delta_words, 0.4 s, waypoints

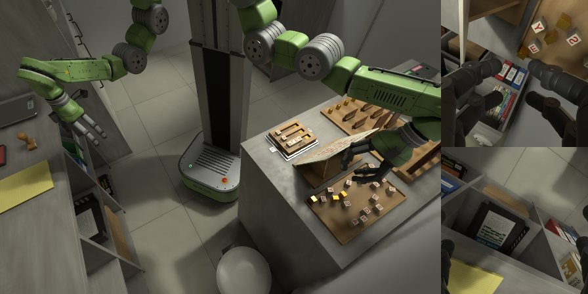R -520 616 539, 0 100 0, 89 0 -45, 126, tips 18 -74 147, 18 74 147, -18 74 147, -18 -74 147. L 353 567 335, -48 88 -2, 68 35 -64, 23, tips 18 20 147, 18 -20 146, -18 -19 146, -18 20 146. Base. Camera 736, -3 80 60, 100 4 0

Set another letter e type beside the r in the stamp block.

R left 1 L left 42 down 82 near 29 tipnear 15 cw 33 tipright 1 open 1t500500500i500500500m500500500r500500500 B500500500
